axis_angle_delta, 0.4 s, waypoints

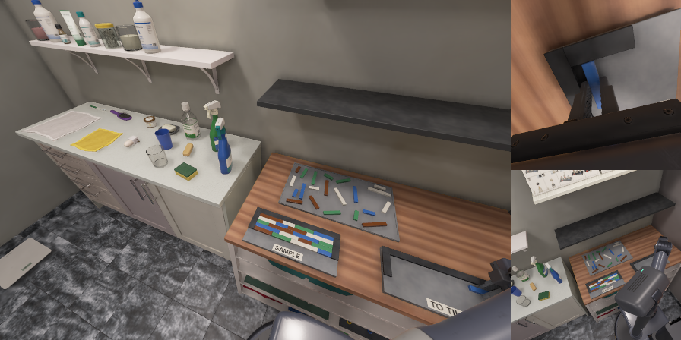R 465 -407 848, 0 0 -100, -100 -3 0, 15. Base. Camera 17 186 1535, 67 29 -68, 40 -92 0

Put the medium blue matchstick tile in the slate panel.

position: 0.0 -0.1 0.0; gripper: 3.0
base: 0.0 0.1 0.0
